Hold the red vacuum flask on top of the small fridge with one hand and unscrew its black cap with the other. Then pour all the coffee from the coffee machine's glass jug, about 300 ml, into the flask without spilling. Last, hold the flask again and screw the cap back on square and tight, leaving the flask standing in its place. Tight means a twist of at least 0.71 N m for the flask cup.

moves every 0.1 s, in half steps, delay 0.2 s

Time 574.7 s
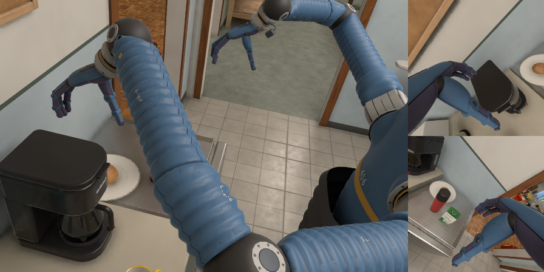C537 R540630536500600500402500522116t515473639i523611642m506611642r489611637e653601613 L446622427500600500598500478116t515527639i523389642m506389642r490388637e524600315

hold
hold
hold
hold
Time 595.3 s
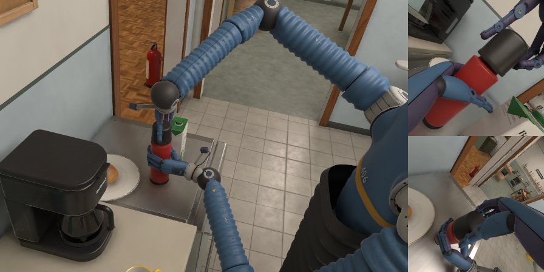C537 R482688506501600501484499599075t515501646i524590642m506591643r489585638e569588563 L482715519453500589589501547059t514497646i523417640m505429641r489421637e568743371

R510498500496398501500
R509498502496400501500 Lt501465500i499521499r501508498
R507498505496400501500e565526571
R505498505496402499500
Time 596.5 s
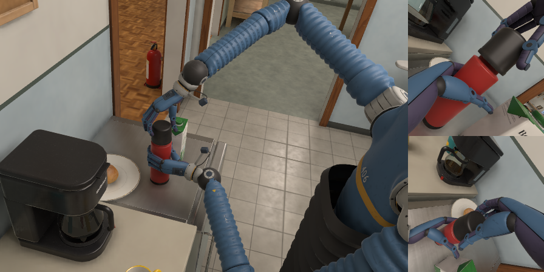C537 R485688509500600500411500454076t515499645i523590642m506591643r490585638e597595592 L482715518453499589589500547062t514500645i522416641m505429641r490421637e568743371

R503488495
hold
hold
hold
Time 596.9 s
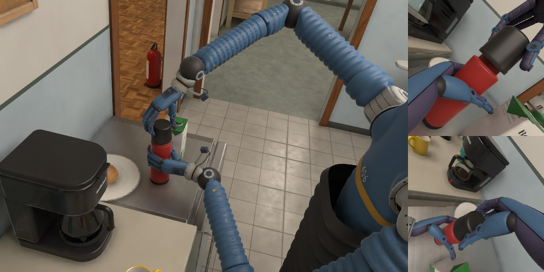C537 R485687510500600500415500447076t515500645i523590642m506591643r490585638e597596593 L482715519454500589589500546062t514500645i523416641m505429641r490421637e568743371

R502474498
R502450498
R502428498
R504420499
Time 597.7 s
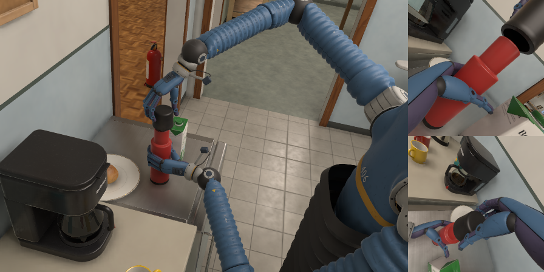C537 R486666512500600500415500448076t515500645i523590642m506591643r490585638e604590595 L482715519454499589589500546062t514500645i523416641m505429641r490421637e568743371

R541476567500510500500e562508535 Lt500502502i500500499m499500500
R542476569500512500500e563508533 L499496496t500501500i500499500m500500499r500499500
R543476565500514500500e563510531 L499496496t500500498m500499500r500499500
R543478565500514498500e563514529 Lt500503498i500497501m500497500r500497500
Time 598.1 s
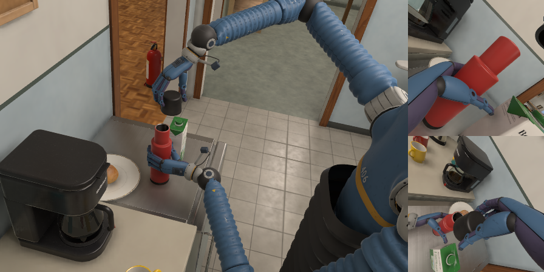C537 R493661524500600500412500452076t515500645i523590642m506591643r490585638e618591602 L482715519454500589589500546066t514502645i523415640m505428642r490420637e568743371

R541476565502514498500 L499496496t500509497i500492501m500491500r500491500
R541478563502514500500e561534531 Lt500517496i500489501m501482500r500485500
R537482556500512500500e552542529 Lt501518496i500485501m501478500r500482500
R529484547500508500500e541534521 L503496493t501504499i500502500m501492500r500498500
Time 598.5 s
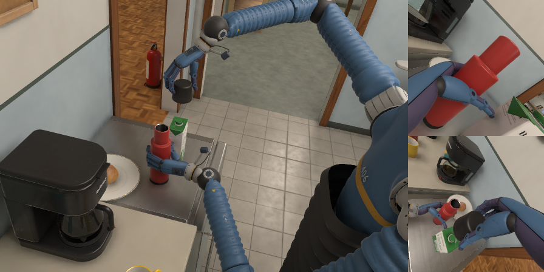C537 R502657539500600500408500461076t515500645i523590642m506591643r490585638e632595608 L481716518454500589589500546081t514511642i523408642m505421642r490413637e568743371

R517488525e520518510 L506496468t501499501i500505500m500496500r500501500e497500474
R507492505502502500500 L513494440t500500501i500502500m500496500r500499500e504502446
L527490415t500506498i500493500m500491500r500492500e534518434
L539486405t500507497i500490500m500490500r500490500e581542446
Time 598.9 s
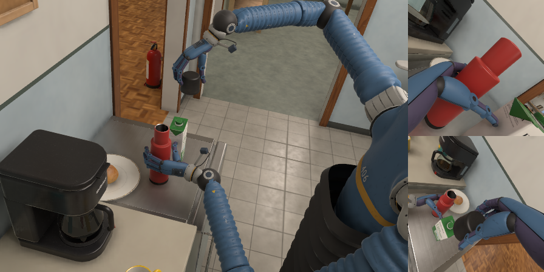C537 R507655547500600499406500466076t515500645i523590642m506591643r490585638e638599611 L482715514453500589589500547098t515519642i523405642m506406642r490405637e568743364

L544482400500496500500t500505498i500491500m500491500r500491500e593546452
R504496499 L538476399500490500500e569530448
L517474399500480500500e545516457
R500498500m500483498r500497500 L497472401500470498500e536512477
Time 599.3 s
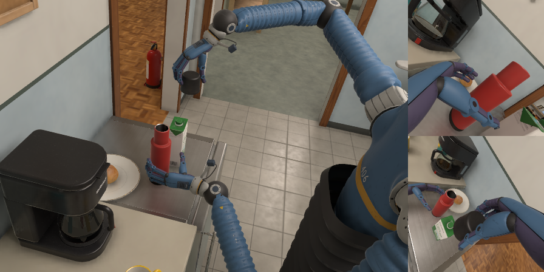C537 R507655547500600500406500466076t515500645i523590642m506591643r490585638e638599611 L489713494452500588588500548116t515527639i523393642m506394642r490393637e583750351

L487470403497464496500e532512496
L486468403497462496500e527512505
L484468403497460496500t500499500e522510508
L482470404499460496500t500498501e518508511
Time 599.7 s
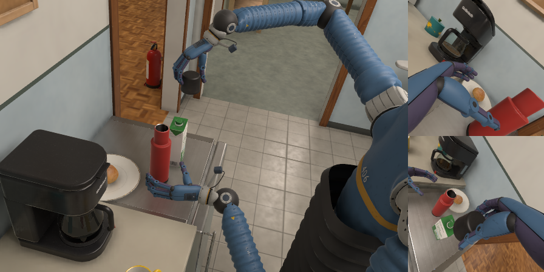C537 R507655547500600500406500466076t515500645i523591643m506591643r489585638e638599611 L488708473435503576576499565116t515527639i523392642m506392642r490392637e590752347

L473476403500462498500e512506510
L466486405498464498500t500498501e505504507
L457496404497466496500e499502506
L452498407497466496500e495500505
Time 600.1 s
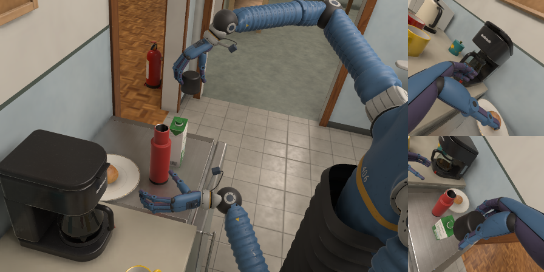C537 R507655547500600500406500466076t515500645i523591643m506591643r489585638e638599611 L482703452417506555556499583116t515526639i523392642m506392642r490392637e593753347

L452500407498466498500e491498506
L452500409500468498500e489496506
L458500420500472498500e487496507
L468498437498478498500e487496509
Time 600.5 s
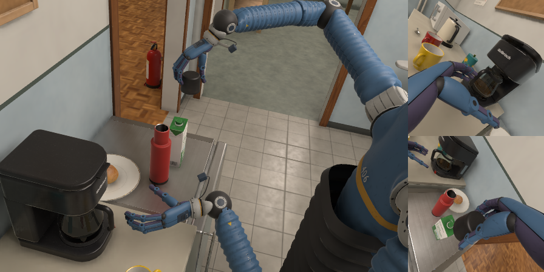C537 R507655547500600500406500466076t515500645i523591643m506591643r489585638e638599611 L471703431407509534535500594116t515524640i523392642m506392642r490392637e592753346

L483498463498486498500e491498508
L495496485
hold
hold
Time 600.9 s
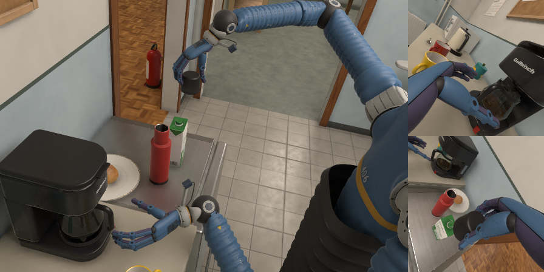C537 R507655547500600500406500466076t515500645i523591643m506591643r489585638e638599611 L465704420403510522522500598116t515524640i523392642m506392642r490392637e591753347

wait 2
Lt506496502i500497499m500499500
Lt535475504i501485496m500489501r500496500
Lt565438491i503464484m499469497r498485497
Lt564405467i503459477m498449485r495462488
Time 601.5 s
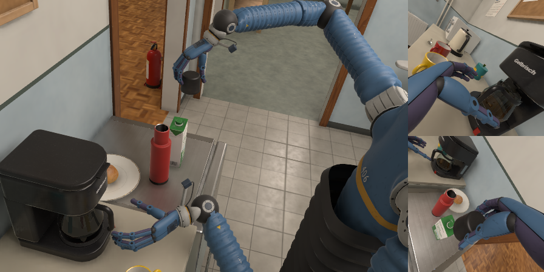C537 R507655547500600500406500466076t515500645i523591643m506591643r489585638e638599611 L465704420403510522522500598116t519522641i523390642m506392642r490392637e591753347

Lt522392447m498458483r494461484
Lt481417453i501488490m499472482r495467480
Lt470455475i501491491m500487488r497483486
Lt485487493i500497496m500494493
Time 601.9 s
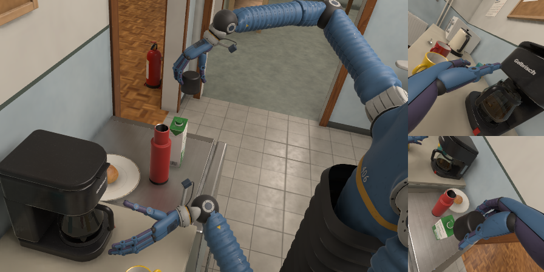C537 R507655547500600500406500466076t515500645i523591643m506591643r489585638e638599611 L465704420403510522522500598040t582396591i526346618m504335625r483346621e591753347

Lt497499500i499518511m500510508r500503502
Lt502503503i497552518m500543521r502527517
Lt506506504i497564507m500571514r504558518
Lt506506504i497552493m500564499r504566503
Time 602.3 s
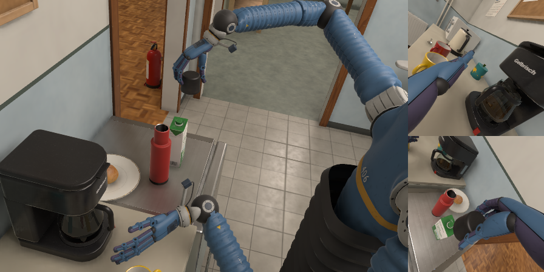C537 R507655547500600500406500466076t515500645i523591643m506591643r489585638e638599611 L465704420403510522522500598021t566383585i526355623m504337626r482342617e591753347

Li499524492m500537492r503552491
Lt502502502i499509495
Li500503498m500507496
Li500502498r500502499
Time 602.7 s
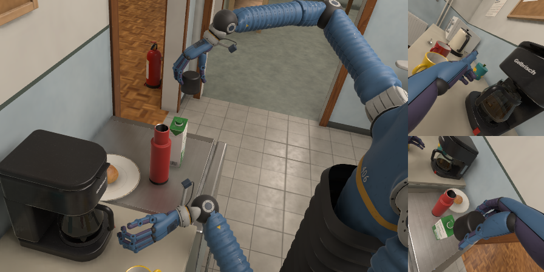C537 R507655547500600500406500466076t515500645i523591643m506591643r489585638e638599611 L465704420403510522522500598000t572389589i523418623m504411632r487418624e591753347

L494500501502500502500
L479502506503500504500
L461504509501500506500
L449504512e465488521
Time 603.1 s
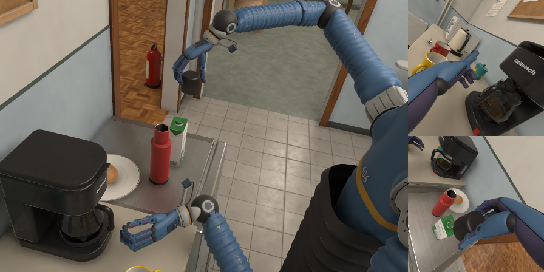C537 R507655547500600500406500466076t515500645i523591643m506591643r489585638e638599611 L463704421403509522522499598000t573389590i522420620m504416628r487422622e590752348

L444504515500500502500e460486524
L442502517e457484529
L453502521e463488531
L471498528e472490534
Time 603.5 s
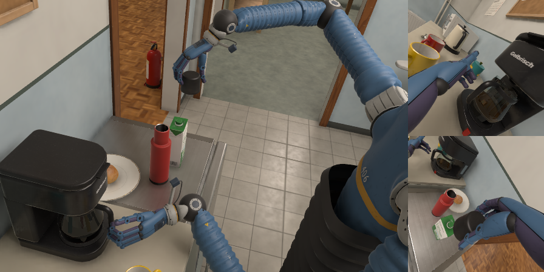C537 R507655547500600500406500466076t515500645i523591643m506591643r489585638e638599611 L451706424403507522522500598000t573389590i522420620m504416628r487422622e583750352

L487498527i499512494m500513493r501512493
L495496517i499516491m500518490r501517490
L499498504i499515490m500517489r501516489
L500496498i500504498m500504497r500504497
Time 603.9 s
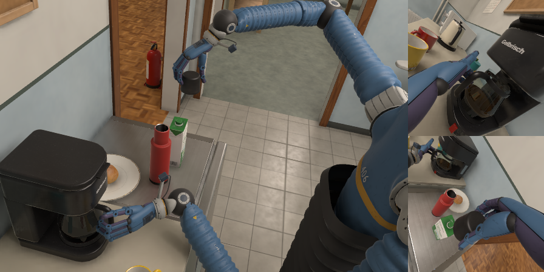C537 R507655547500600500406500466076t515500645i523591643m506591643r489585638e638599611 L447706430403507522522500598000t573389590i522431615m504428622r488433615e579748358

L500496498i500504497m500504497r500504497
Rt501535501m501484497r501498500 L500496498t499500500i500505496m500505496r500504496
L500498498r500505495
Ri497470496r501497500 L498498498t499500500i500506494m500506494r500505495
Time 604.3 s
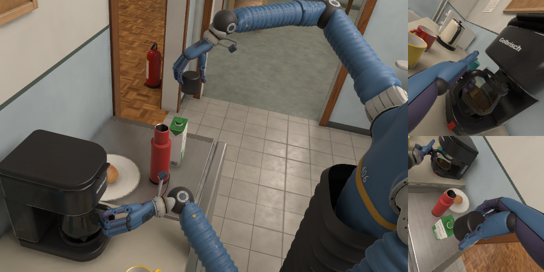C537 R507655547500600500406500466077t515499645i523591643m506591643r489585638e638599611 L446706430403507522522500598000t572389590i521439609m504437615r488442609e578748358

Lt497499499i500506494m500506494r500505494
Rt502536503r501495500 L500496498t496498499i500505494m501506494r500505495
L497496496t495497499i500504494m501505494r500504495
L497496496t494497499i500503496
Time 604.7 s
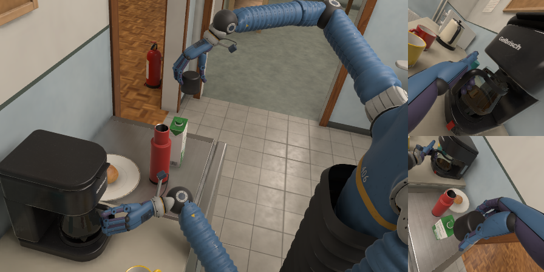C537 R507655547500600500406500466078t514499644i523591643m506592643r490586638e638599611 L445706430403507522522500598000t570388590i521446602m504444608r488447603e578748358

Rt502535501i497469495r500497500 L497496496i500504495m500504494r500504495
L497498496i500503496
L497498496t497499499i500503495m499504494r501503495
L497498496i500502496r501502496
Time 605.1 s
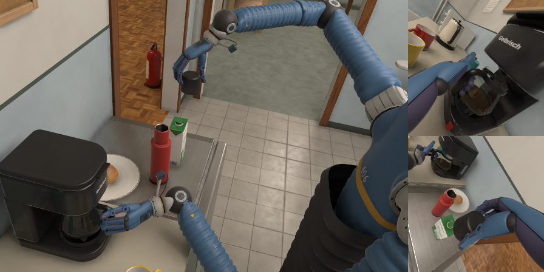C537 R507655547500600500406500466077t514499645i523591643m506592643r489586639e638599611 L444706430403507522522500598000t563385589i521451595m506449601r488452597e578748359

Rt502536503m500484497 L497496496i500502495m500503494r500503495
L497496496t499500500i500502495m500503495r500502496
L495496495i500502495m500502495r500502496
L495498495i500502495m500502495r500502496
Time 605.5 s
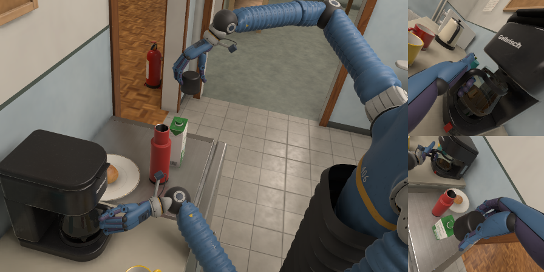C537 R507655547500600500406500466077t514500645i522591643m506592643r489586639e638599611 L443706430403507522522500598000t561384588i521454589m505453595r489455591e577748359

Rt502535501 L497498494t498500499i500501496m500502496
L497498494t499500499i500501496m500501495r500501496
L497496494t499500499m500501496r500501497
L497496494i500501496m500501496r500501496
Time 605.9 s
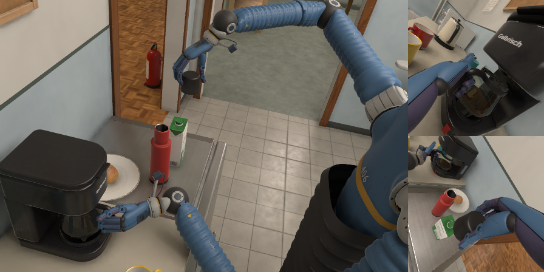C537 R507655547500600500406500466076t514500645i522591643m505592643r489586639e638599611 L442706430403507522522500598000t559384587i521456583m505456589r489458587e577747359

L497498494t500500501i500500496m500501496r500501496
L495498495t501500501i500501496m500501495r500501496
L495496495i501500496m500501495r500501496
L497496493i501500496m500501495r500501496
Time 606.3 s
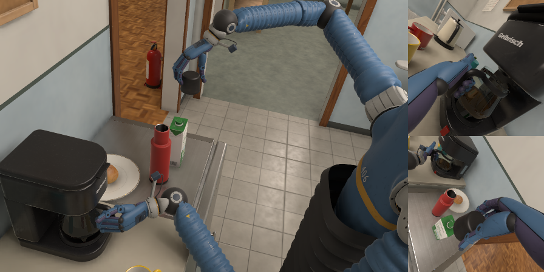C537 R507655547500600500406500466077t514499644i522591643m505592643r489586639e638599611 L441706429403507522522500598000t559384587i521457578m505457583r489459582e576747358

L497498493i500500496m500500495r500501496e491496498
L497498494i500500496m500500495r500500496e491496498
L497498494i500500496m500500496r500500496e494496501
Li500500496m500500496r500500496e496498503
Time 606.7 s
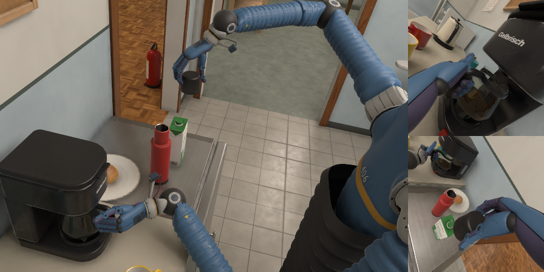C537 R507655547500600500406500466077t514499644i522591643m505592643r489586639e638599611 L440706428403507522522500598000t560384588i522457573m505457576r489460576e575747358

Li500499496m500500496r500500496
Li500499496m500499496r499500496
Li500499496m500499496r499500496
Li500499497m500499496r500500497
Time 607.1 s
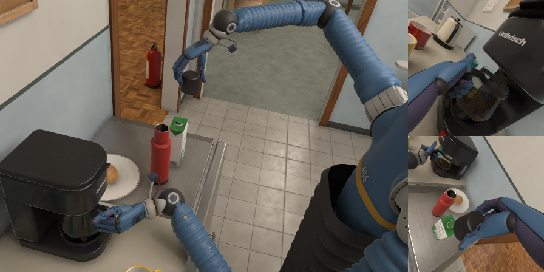C537 R507655547500600500406500466077t514499644i522591643m505592643r489586639e638599611 L439706428403507522522500598000t560384588i522457568m505457571r489460571e575747358

Li501499497m500499496r500500497
L504496499i501499497m500499496r500499497
Li500499496m500499496r500499497
Lm500499496r500499497
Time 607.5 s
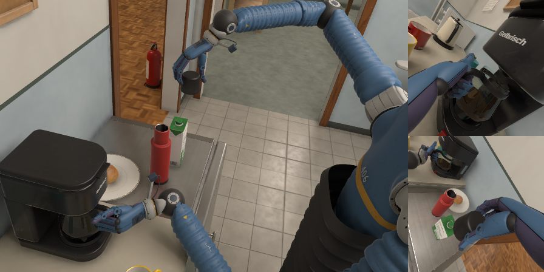C537 R507655547500600500406500466077t514499644i522591643m505592643r489586639e638599611 L439706428403507522522500598000t560384588i522457565m505457567r488459567e575747357

Li500499496m500499496r500499497
Lm500499496r500499497
L504496497i501499496m500499496r500499497
L513492495m500499496r500499497
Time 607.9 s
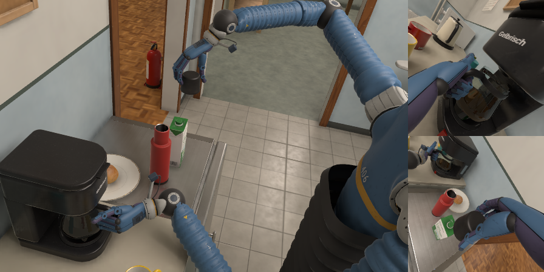C537 R507655547500600500406500466077t514499644i522591643m505592643r489586639e638599611 L440706428403507522522500598000t560384588i522458562m505459564r488459564e575747357

L525486493i500499496m500499496r500499497
L537480489m500499496r500499497
R503494495 L541478488i500499496m500498496r499499497e514506489
L542474488500502502500m500498496r499499497e513504483
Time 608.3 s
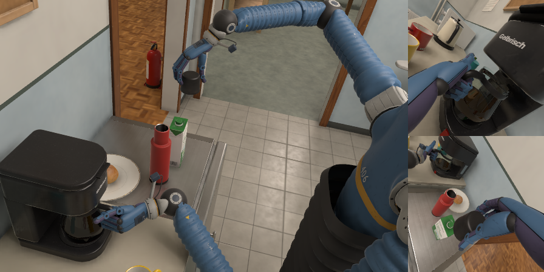C537 R507655547500600500406500466077t514499644i522591643m505592643r489586639e638599611 L443705427403507522522500598000t560384588i522459560m505460561r489460562e578748356

L542472488500504502500m501498496r500499497e515504481
L541472488500504502500m501498496r500499497e517506481
L541470488501504504500m500498496r500499497e515506481
L549468493501504504500m500498496r500499497e517506482
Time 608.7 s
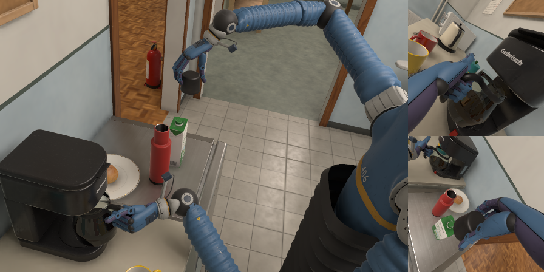C537 R507655547500600500406500466077t514499644i522591643m505592643r489586639e638599611 L451701425403506524524499597000t560384588i522460558m505462558r488461559e581749352

L559462499501506504500m500498496r500499497e520508486
L572452503501506504500r500499497e524508487
L580446505501508506500r500499497e524508485
L573442519497516507500r500498497e512500479
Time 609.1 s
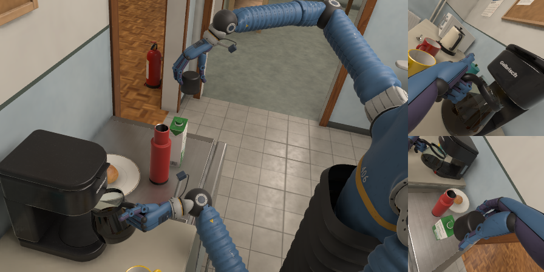C537 R507655547500600500406500466077t514499644i522591643m505592643r489586639e638599611 L462694425404503527527500596000t560384588i522460558m505463555r488463556e586751348

L553442533493526505500r500498497e493492475
L523448545489532504500r500498497e470482473
L498458553486534503500r499498497e452474471
L484462556484536501500e441466470
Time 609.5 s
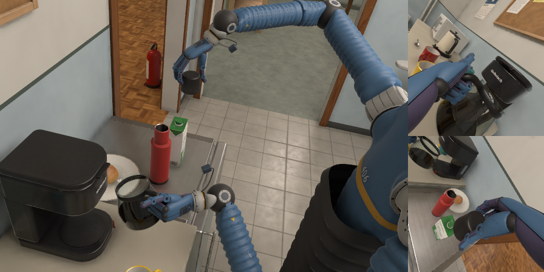C537 R507655547500600500406500466077t514499644i522591643m505592643r489586639e638599611 L476683431408502540540504591000t560384588i522460557m505463554r489464553e586750343

L480462557484538501500r500498497e439460471
L482462556486538501500r500498497e436456472
L483462558486536501500e432450472
L482462556484536501500r500498497e428446473
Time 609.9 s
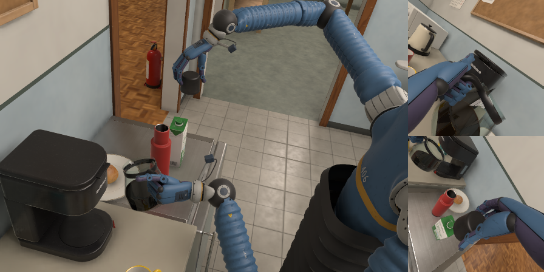C537 R506655547500600500406500466077t514499644i522591643m505592643r489586639e638599611 L473677445421507561562514577000t560384588i522460557m505463554r488464551e574742337

L480462557484538501500r500498497e426440473
L478462557484538499500e424434476
L478460557484538499500r499498497e421426479
L478460557484538499500e421420481
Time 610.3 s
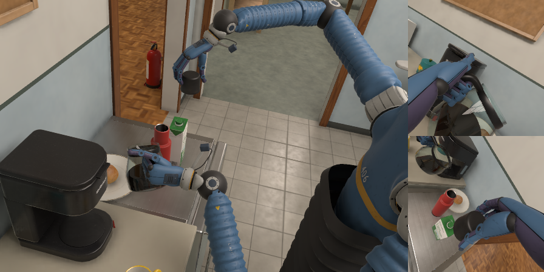C537 R507655547500600500406500466077t514499644i522591643m505592643r489586639e638599611 L470671458439514578579523557000t560384588i522461557m506463554r488465549e559731332

L480462557484536499500r500498497e421416482
L483464550486532501500e428418487
L485468538488526500500r500498498
L492478520492516500500
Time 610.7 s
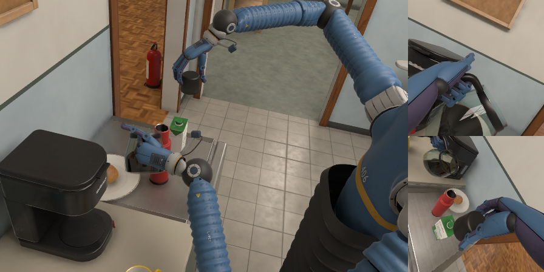C537 R507655547500600500406500466077t514499644i522591643m505592643r489586639e638599611 L467665472461523589590528533000t560384588i522461557m506463554r488465547e544715330

hold
hold
hold
L503494504496500499500
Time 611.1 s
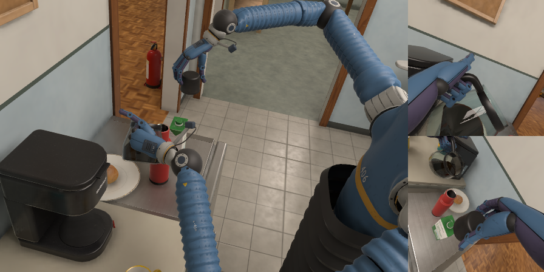C537 R507655547500600500406500466077t514499644i522591643m505592643r489586639e638599611 L466662477469527591593530523000t560384588i522461557m506463554r488465547e540710329

L505494513489502498500
L508492523484506499500
L513492528480510500500
L518494531476512501500e460444506
